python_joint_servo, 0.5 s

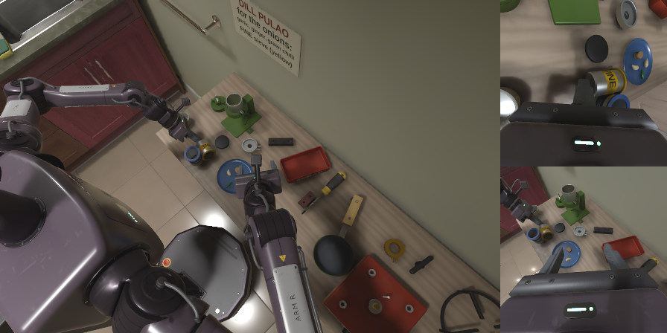R joints 38 83 -49 139 -38 -15 -93, 431 -137 229, 52 53 -67, 71 -70 0, 78. L joints 43 64 -71 104 -44 -2 -88, 443 176 25, 18 -52 -83, -44 -80 40, 0. Torso joints 827. Base. Camera 237 -373 952, 24 32 -92, 62 -78 -11
right.servo_j([0.664, 1.443, -0.856, 2.434, -0.660, -0.255, -1.631])
right.gripper.move(0.078)
left.servo_j([0.746, 1.115, -1.248, 1.809, -0.765, -0.026, -1.534])
left.gripper.move(0.000)
torso.move(0.827)
base.move(0.000, 0.000, 0.000)

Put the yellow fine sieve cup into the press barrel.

right.servo_j([0.576, 1.067, -1.022, 2.256, -0.614, -0.360, -2.014])
left.servo_j([0.738, 1.094, -1.251, 1.835, -0.759, -0.067, -1.512])
left.gripper.move(0.001)
